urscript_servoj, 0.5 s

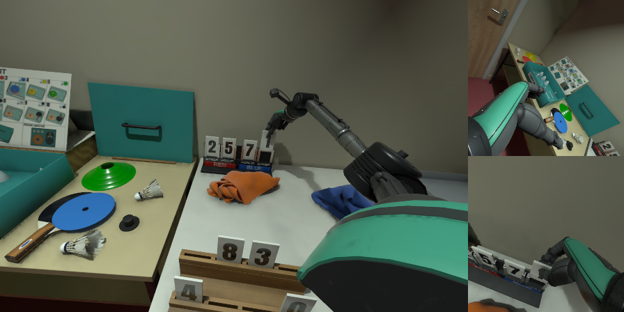R joints 62 72 -34 53 71 -59 26, 555 -691 202, 27 22 -94, 69 -73 3, 2, tips 15 37 124, 24 53 126, 6 54 125, -10 41 59, -21 41 53. L joints 13 25 44 123 77 -82 56, 454 356 319, 42 -88 -22, -89 -45 10, 96, tips 15 12 123, 21 -106 124, 4 -106 125, -13 -107 122, -28 -104 102. Torso joints 245. Base. Head -42 26. Camera 124 -62 521, 61 -61 -51, -67 -74 8
servoj([1.0885, 1.2644, -0.5919, 0.9177, 1.2438, -1.0218, 0.4463]) # right
rq_move(251) # right
set_thumb([0.015, 0.037, 0.124]) # right
set_index([0.024, 0.053, 0.126]) # right
set_middle([0.006, 0.054, 0.125]) # right
set_ring([-0.010, 0.041, 0.059]) # right
set_little([-0.021, 0.041, 0.053]) # right
servoj([0.2304, 0.4423, 0.7740, 2.1472, 1.3504, -1.4390, 0.9861]) # left
rq_move(0) # left
set_thumb([0.015, 0.012, 0.123]) # left
set_index([0.021, -0.106, 0.124]) # left
set_middle([0.004, -0.106, 0.125]) # left
set_ring([-0.013, -0.107, 0.122]) # left
set_little([-0.028, -0.104, 0.102]) # left
set_torso([0.245])
set_base([0.000, 0.000, 0.0000])
set_head([-0.7402, 0.4485])

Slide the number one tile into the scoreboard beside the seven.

servoj([1.0458, 1.2655, -0.5900, 0.9196, 1.2611, -0.9858, 0.4485]) # right
rq_move(255) # right
set_thumb([0.016, 0.042, 0.123]) # right
set_index([0.023, 0.050, 0.124]) # right
set_middle([0.006, 0.051, 0.124]) # right
set_base([0.000, 0.000, 0.0001])
